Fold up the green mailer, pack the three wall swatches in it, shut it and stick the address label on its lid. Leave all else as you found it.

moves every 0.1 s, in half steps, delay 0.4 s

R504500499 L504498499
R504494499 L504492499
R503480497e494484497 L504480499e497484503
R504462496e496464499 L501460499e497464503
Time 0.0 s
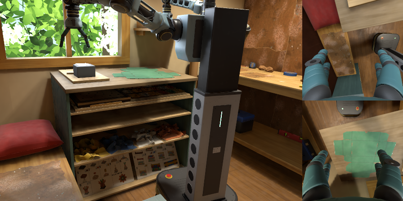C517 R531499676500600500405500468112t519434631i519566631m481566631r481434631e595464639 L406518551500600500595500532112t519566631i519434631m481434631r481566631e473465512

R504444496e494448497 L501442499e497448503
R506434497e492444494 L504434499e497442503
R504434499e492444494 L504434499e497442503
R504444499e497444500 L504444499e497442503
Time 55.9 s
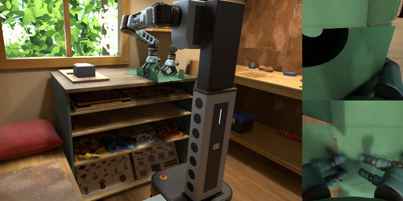C517 R540580677486598490418483445024t519480607i519520609m481520609r481481608e619500670 L507572655494600497416494446068t519545631i519461631m481462631r481545631e472490596

Rt500497504r500495504 L475450483519498470500t500501500i500497500m500495500r500501500
Rt500496504 L468444479523500463500t500502500
Rt500496505r500494505 L458444474526500461500i500497500
L452448471527500459500
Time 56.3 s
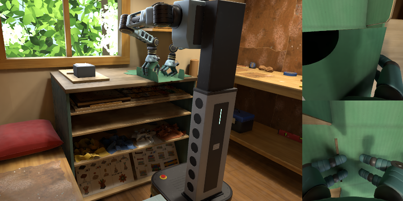C517 R540581677486599490418483445023t519481607i519520609m481520609r481482607e618500670 L507570655500600500416500445071t519544631i519457631m481459631r481545631e469489593

Rt500495505r500493505 L451450470524500462500m500499500
Rt500495506 L449450468522500465500
Rr500492506 L449450468519500470500e470492406
R500520497t499495506 L449444471513500479500
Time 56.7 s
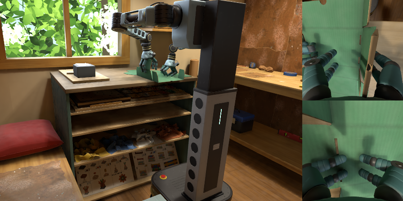C517 R540581677486599490418483445023t519481607i519520609m481520609r481482607e618500670 L503561652518598511418521446075t519546631i519455631m481455631r481546631e458488580

L452438471
Rt499494507r500492506 L461426477497500503500
L472420483487500518500
L483424491481500527500
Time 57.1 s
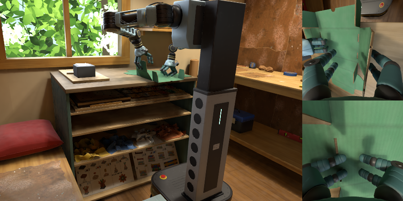C517 R539580677487599491418484445023t520481607i519520609m481520609r481481608e617500670 L495553647536590524425543450076t519546631i519454631m481454631r481546631e451488563

Rt500494506r500492506 L493436499479500530500
L499456501483500525500
Rt500493507
hold
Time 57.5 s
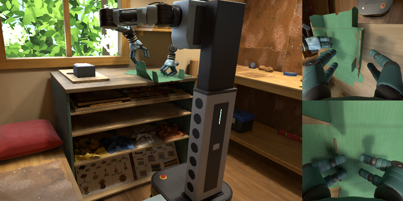C517 R539580677486599491418484445024t518480608i519520609m481520609r481480608e618500670 L488542642538589525426546451076t519546631i519454631m481454631r481546631e449484555

Rt500492507
Rr500492506
hold
Rt501491506
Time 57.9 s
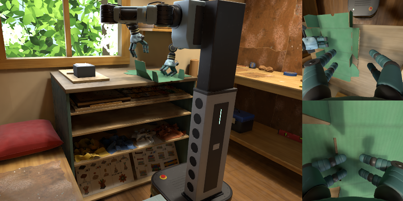C517 R539580677487599491418484445023t519481609i519520609m481520609r481480608e617500670 L487534642525595517420530447076t519546631i519454631m481454631r481546631e450479560

hold
L503502503
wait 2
Rt500491506
hold
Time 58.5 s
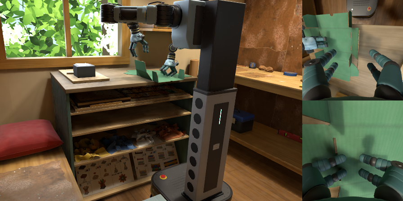C517 R539580677486599492418484445024t519480609i519520609m481520609r481479609e618500670 L487533642524596516420529447076t519546631i519454631m481454631r481546631e450478561

hold
L510496510494500508500
L522494520489500517500e515476550
R504524499497500503500r500493506 L546492536481500527500
R504522499 L569494550480500531500
R504506499r500494506 L590502563480500528500
R506488500 L601514569484500524500
R506480500r500494505 L600532564489500517500
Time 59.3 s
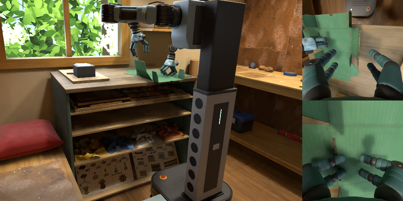C517 R539580677487599492418484445025t519479609i519520609m481520609r481479609e618500670 L488533642521597514419525447076t519546631i519454631m481454631r481546631e451477564

R513474504497498503500 L590554555494500511500
R531472514496492504500t500497501r500499500 L570580537499500507500e562532568
R555470527494484508500t500504497r500504496 L548606523e546542547
R583478545491476511500t500507495r500506495e574482498 L528622512
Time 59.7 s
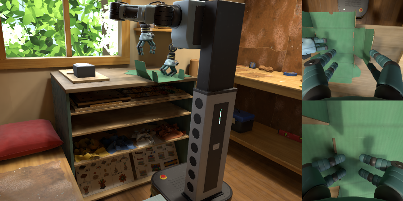C517 R539579676486599491418484445026t519478611i519520609m481520609r481478611e618500670 L500533651506600503417506445076t519546631i519454631m481454631r481546631e460474583

R604488560489470511500t500507495 L514632506
R618496572487466513500 L507634501
R624500575487466513500 L501630499
R624502572486466514500 L501612496
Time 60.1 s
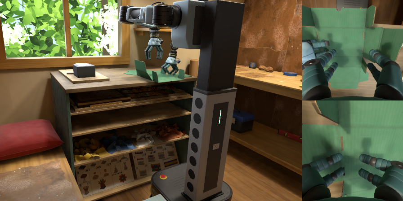C517 R543575679485598489420481443032t519473614i519520609m481520609r481475613e623498671 L512544659500600499417500445076t519546631i519454631m481454631r481546631e470477596

R618504569487466513500 L499588496
R594510553490472510500 L500560494
R568512537493480507500 L497540494
R535512519
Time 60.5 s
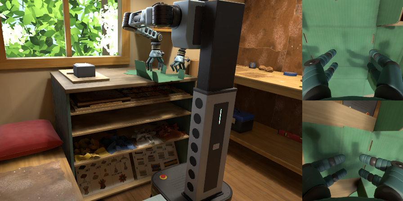C517 R560574689481596479432472432025t519479609i519520609m481520609r481479609e636496669 L514565660500600499417500445076t519546631i519454631m481454631r481546631e475487599

L496520496
R503504503
Lm500499500
Lt500499500
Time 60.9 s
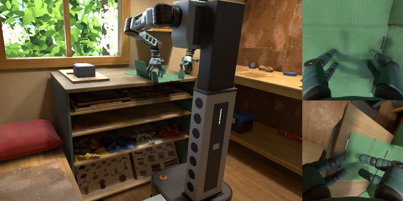C517 R576575699479593470446463424025t519479609i519520609m481520609r481479609e642497667 L514575660500600500417500445076t519547631i519454631m481455631r481546631e477493599

hold
R497502500 Lr500500501
R496510501501500499500 Lt500499501m500499501
R494516500
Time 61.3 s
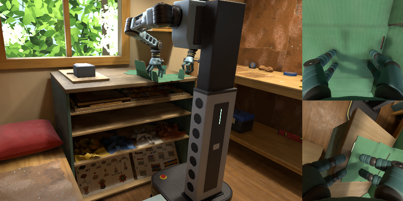C517 R579576700479593469448462424025t519479609i519520609m481520609r481479609e641497667 L514576660500600500417500445076t519546631i519454631m481454631r481546631e477493599

R493522499e489502503
R490520496
R483514491
R480506489501500501500
R480500489501500504500
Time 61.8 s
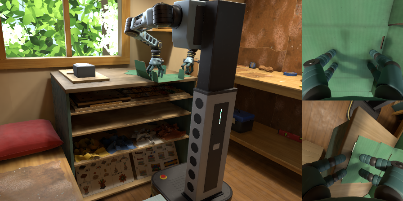C517 R578578700479593469448463423025t519479609i519520609m481520609r481479609e640498667 L514575660500600500417500445076t519546631i519454631m481454631r481546631e477493599

R483498489506500514500 Li500499501
R485494490510498527500
R485492490515498541500r500504500 Lm500497501
R487488490518500552500 Lm500497500
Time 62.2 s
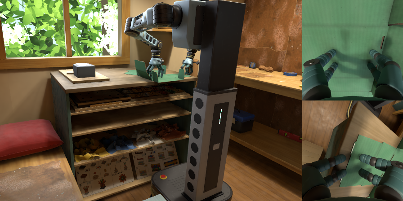C517 R577580699479593470447463423025t519480609i519520609m481520609r481478609e639498668 L514575660500600500417500445076t519546631i519454631m481455631r481546631e477493599

R487486490521504555500i500499499m500499499r500503499 Lt499497500
R485486490519512554500t500502499i500496498m500496498r500506497 Lm500496500
R482488490515524544500i500495498m500495498r500507496 Li500497500
R479492490511540531500t500502499 Lr500497501
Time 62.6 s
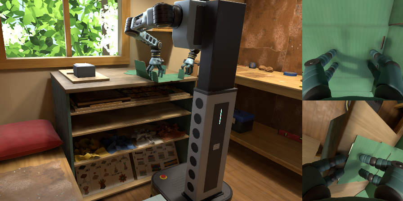C517 R576579698465591475452460422024t519480609i519520609m481520609r481473611e645498666 L514575660500600500417500445076t519547631i519455631m481455631r481547631e477493599

R480496491507554518500t500498501i500503501m500503501r500507497 L499520496t500496501m500496500
R483500494501564510500r500507498 Lm500495500r500496501
R487500496497566506500r500508499 Li500497500
R489498497493564504500m500502501r500508498 Li500497500
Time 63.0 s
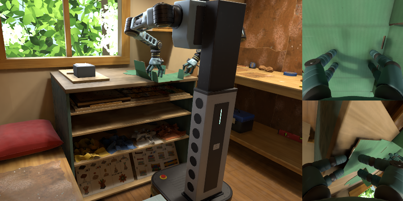C517 R574576698440579489457456421019t519481608i519517608m481517607r481473611e656498660 L514575660500600500417501444076t518547631i519455631m481455631r481548631e476493599

R489494500482552501500t500500501e500484506 Li500497500
R489490503466534497500r500506498 Lr500496500
R487486504452516494500r500506498
R484482501442500490500 Lm500496499
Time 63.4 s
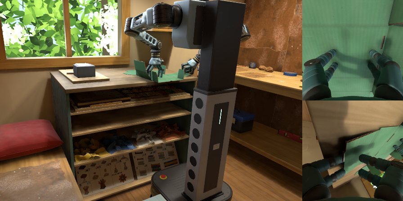C517 R572576699436576511435455439024t519479608i519520609m481520608r481477610e661496656 L514575660500600500417500445076t518546631i519454631m481454631r481547631e477493599

R479476496444488488500t500497499i500503500m500503500r500501499
R472472488449474488500r500499500 Lt501497500i500497500
R463464477460462491500t500494501i500506502m500505502r500494504 Lm500500501r500496500
R452456466475452494500i500504502m500504502r500493505 Li500496500m500502500
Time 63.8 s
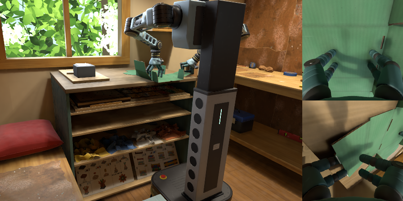C517 R571575699440580509424448461025t519479610i519520609m481521609r481481608e660494658 L514575660500600500417500445076t518546631i519454631m481454631r481546631e477493599

R437446453486454497500r500492507 Lm500503500
R418436440492466500500r500491508 Lm500503500
R404432434496478501500t500499499r500490510 Lt500495501i500495501r500494501
R402428434496490504500t500500499r500493507e466484520 Li500495501m500503501
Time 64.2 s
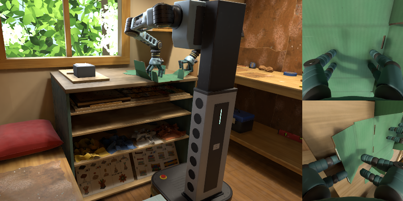C517 R569571698446582481425443466035t519473611i519524610m481524610r481480605e653495662 L514576660500600500417500445076t519547631i519455631m481451631r481547631e477493599

R400434433496496507500r500497502
R396450428491498511500r500502498
R392474427489500514500
R393496428487500518500r500503498 Lm500503500
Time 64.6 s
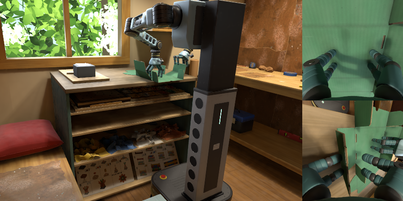C517 R557560689451581469432442455036t519473611i519526611m481526611r481472612e646495666 L514576660500600500417500445076t519546631i519454631m481452631r481546631e477493599

R406514438487500518500r500501499 Li500495500
R427522451490500515500t500499501
R465514478494500508500
R511494509501500499500e508490500
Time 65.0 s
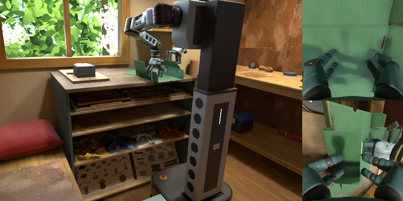C517 R541553678447577465436437457036t519474610i519526611m481526611r481474611e640494669 L514575660500600500417500445076t519546631i519454631m481453631r481546631e477493599

R553482537507500490500e533472499 Lt499497501
R587482557510500485500e551464495
R606492567511500483500e554468492
R611504573510500485500 Lt499497500
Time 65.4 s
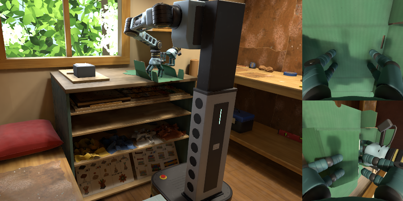C517 R530555670442572461440430460036t519474611i519526611m481526611r481474610e633499669 L514575660500600500417500445076t519546631i519454631m481454631r481546631e477493599

R613504574507500487500
R610494572506500492500 Lr500497501
R598478563 Lm500502501
R579466549
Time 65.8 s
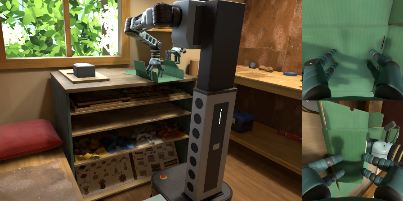C517 R543552679447578466435437457037t519473611i519527611m481526611r481474610e640495669 L514575660500600500417500445076t519546631i519454631m481454631r481545631e477493599

R556462523506494497500t500503498i500497498m500497498r500504499
R535468493513484496500
R527476456527468493500i500497499
R528478422543452489500t500504499i500496499m500496499r500503499
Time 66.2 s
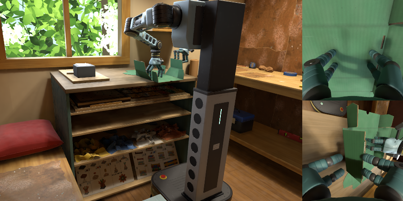C517 R560551690451581468433441455037t519473611i519526611m481526611r481474610e648492666 L514575660500600500417500445075t518545631i519454631m481454631r481546631e477493599

R523484401555438488500t500503498i500495498m500495498r500506497 Lt500498500
R511496388562432486500t500503500i500497500m500497500r500502500e530478482
R492514384562428486500t500503499i500495498m500496498r500505498e507490496 Lm500501500
R474530385564428485500t500499501i500500501m500500501r500499501e477502514
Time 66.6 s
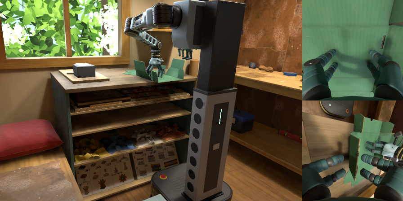C517 R567546689455585471437447444031t519476609i519524609m481524609r481478610e653489664 L514575660500600500417500445076t518546631i519454631m481455631r481546631e477493599

R461540387564426485500t500500501
R454546388562426486500 Lt501498500m500500501
R453554395562426486500 Lt501498500m500500501
R451566408564428488500 Lt501499501m500500501
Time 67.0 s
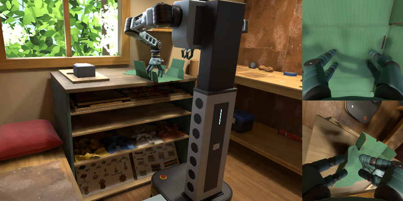C517 R569546672470595488461476411023t519480608i519519608m481519608r481482608e659485660 L514575660500600500417500445076t518546631i519454631m481455631r481546631e477493599

R450580423564428488500r500499500 Lm500499500
R447592440564428488500 Lr500497500
R451592453558434491500e383560509 Li500499499r500496500
R459580464548446492500e404550499
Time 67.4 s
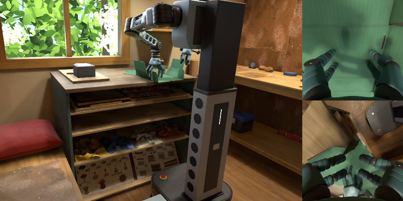C517 R563554655479597511500512401024t519479609i519520609m481520609r481480609e650489666 L514575660500600501417500445075t519545631i519453631m481455631r481546631e477493599

R472556477534462495500 Li500501499
R485532487520478497500 Lt500500501i500503500m500498500
hold
hold
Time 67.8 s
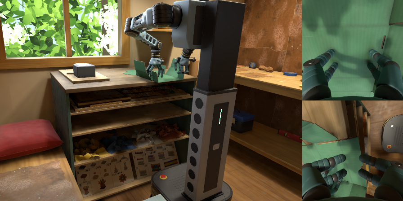C517 R555568646476591535537542417024t519480609i519520609m481520609r481479609e630500670 L514575660500600500417500445079t519545631i519450631m481455631r481546631e477493599

Lr500498500
hold
Li500502500m500497500r500499500
Lt500501500i500502501m500497501
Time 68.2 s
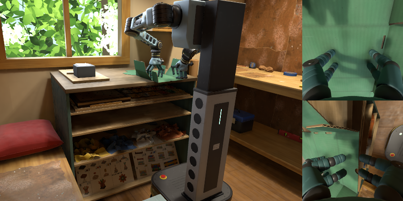C517 R552573644472586542548551428024t519480609i519520609m481520609r481479609e622504669 L514575660499600500417499445077t519545631i519453631m481455631r481545631e477493600

R500502500 Lm500496501r500500501
R501502501
Lr500501500
Lt499501500i500502500m500495500
hold
Lm500494500
Li500502500r500502500
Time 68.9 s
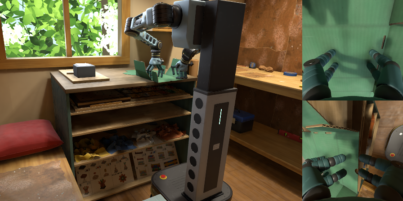C517 R552574644472586542548551428024t519480609i519520609m481520609r481479609e622504669 L514575660500600500417500445076t519546631i519453631m481456631r481544631e477493599

R497502500
R496512501503500503500 Lm500493500
R494524503508498506500
R494542503515498510500
R494550503518498513500 Lm500492500r500503500
R489542514517498511500 Lr500503501
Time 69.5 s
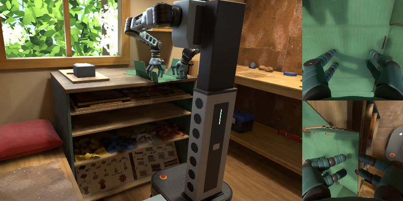C517 R552574644472586542548551428024t519480609i519520609m481520609r481479609e622504669 L514575660500600500417500444076t519546631i519454631m481456631r481545631e477493599

R481522524
R477494531501498501500 Li500502501m500491500
R474470534496500499500 Lr500504501
R473446538492500494500
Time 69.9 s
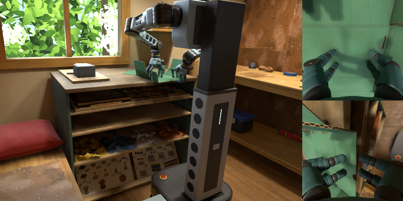C517 R551580645467581548546558433024t519480609i519520609m481520609r481479609e621508667 L514575660500600500417500444076t518546631i519454631m481456631r481545631e477493599

R470430544487500493500 Lm500497499r500504500
R464426549490500493500i500499499m500499499 Lm500504500
R459432558493500496500 Lm500506500
R459450555i500496498m500496498 Lt501499500
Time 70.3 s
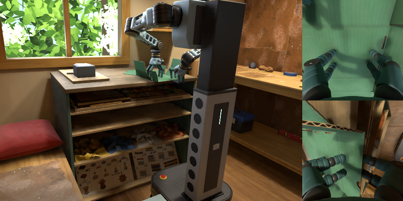C517 R548579649466580549545560434025t519480609i519521610m481521610r481479609e620508667 L514575660500600500417500444076t518547631i519455631m481449631r481545631e477493599

R466468545m500496498
R486486517499500499500i500495498m500495498 Li500500501m500502500
R506498489m500495497
R527506459496500496500i500495497m500494497 Lt500498501
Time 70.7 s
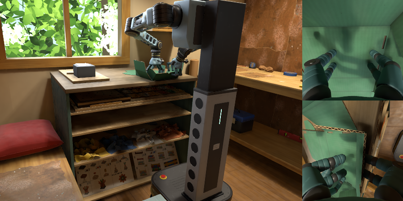C517 R543569657469584545547555431027t519480609i519523610m481523610r481479609e621500670 L514575661500600500417500444076t518547631i519455631m481451631r481546631e477493599

R539510440490500493500
R540502438483500489500 Li500499500
R537490447477502486500i500498499
R531470469476508493500
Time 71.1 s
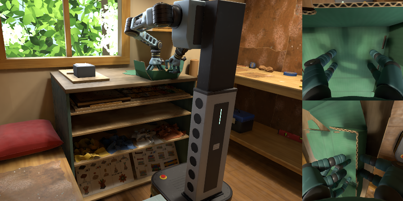C517 R541567659469584545548554431025t519480609i519521610m481521609r481479609e621497671 L514575661500600500417500444076t519547631i519455631m481453631r481546631e477493599

R530452490472518503500i500501501m500501500
R530432516465532515500i500502501m500502501
R528420543456546524500m500503502 Lt500498500
R512434578450554529500i500502501
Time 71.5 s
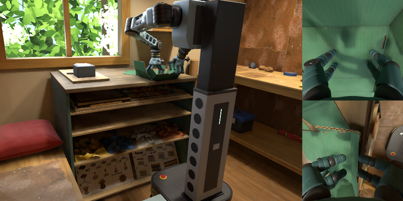C517 R548567650474589537550546426022t519480609i519518607m481518608r481479609e622498671 L514575661500600500417500444076t519546631i519454631m481454631r481546631e477493600

R492456609446558531500e585462481
R469478631446560533500 Lm500501500
R451490641445560535500
R431500635447560535500
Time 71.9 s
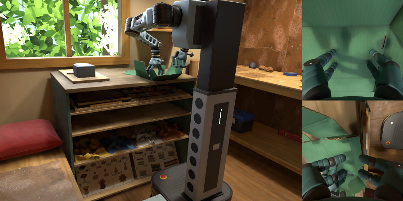C517 R552556653472593524532532411024t519480609i519520608m481520609r481479609e634493671 L514575660500600500417500444076t519546631i519454631m481453631r481546631e477493600

R415506628447560535500
R401512619447560535500
R394514615447560535500 Li500498501
R393516611446560533500 Lm500501501
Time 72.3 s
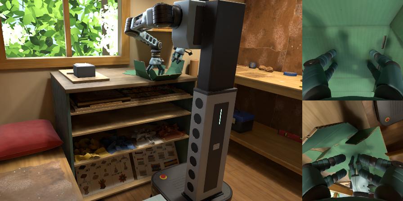C517 R548552672461592506498506400025t519480609i519520609m481520609r481479609e644489668 L514576661500600500417500444076t519546631i519454631m481454631r481546631e477493599

R396518605447560532500
R412518590455552528500e408540498 Lt500497501
R430516569466540522500 Lm500502500
R456510541480526514500
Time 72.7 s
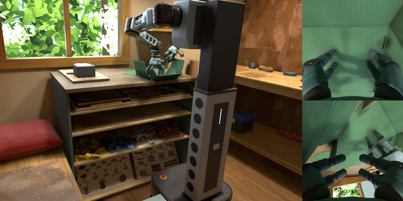C517 R532554691445583495468473409025t519480609i519520609m481520609r481479609e636494670 L514576661500600500417500444076t519546631i519454631m481454631r481546631e477493599

Lr500504500
hold
Lt500497500i500498500
hold
